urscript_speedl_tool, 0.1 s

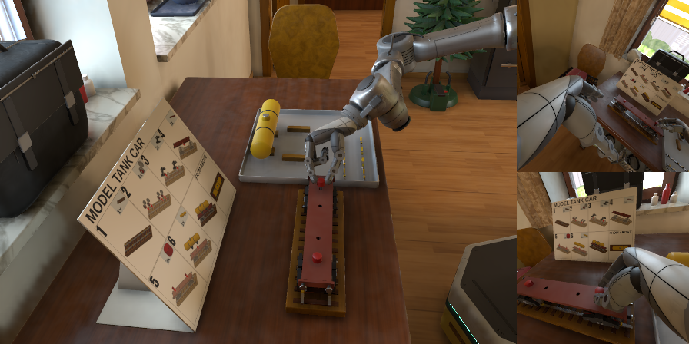R 113 600 815, -13 73 -67, -99 -2 17, 5, tips 16 35 134, 17 64 136, 7 48 70, -11 46 61. L 436 416 497, -47 57 67, 76 -12 64, 104, tips 9 10 133, 25 -112 135, 6 -113 135, -11 -113 131. Base. Camera 707, -3 58 81, 100 5 0

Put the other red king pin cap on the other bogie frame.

speedl(in_tool([-0.013, 0.004, 0.002, 0.00, 0.00, 0.00]), a=5) # right
rq_move(255) # right
set_thumb([0.000, 0.000, 0.000]) # right
set_index([0.000, -0.009, 0.001]) # right
set_middle([0.000, 0.000, 0.000]) # right
set_ring([-0.002, -0.012, 0.017]) # right
speedl(in_tool([0.000, 0.000, 0.000, 0.00, 0.00, 0.00]), a=5) # left
rq_move(0) # left
set_thumb([0.000, 0.000, 0.000]) # left
set_index([0.000, 0.000, 0.000]) # left
set_middle([0.000, 0.000, 0.000]) # left
set_ring([0.000, 0.000, 0.000]) # left
set_base([0.000, 0.000, 0.00])
